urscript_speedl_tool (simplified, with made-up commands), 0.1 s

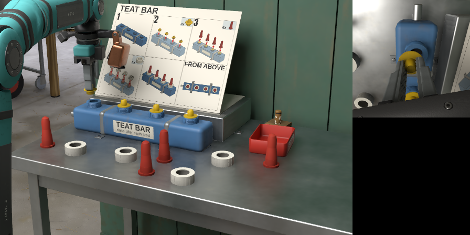R -251 445 1596, 0 100 0, 21 0 98, 16. Camera 583, 0 32 95, 100 1 0

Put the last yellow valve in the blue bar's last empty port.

speedl(in_tool([0.004, 0.007, 0.007, 0.00, 0.00, 0.00]), a=5)
rq_move(230)
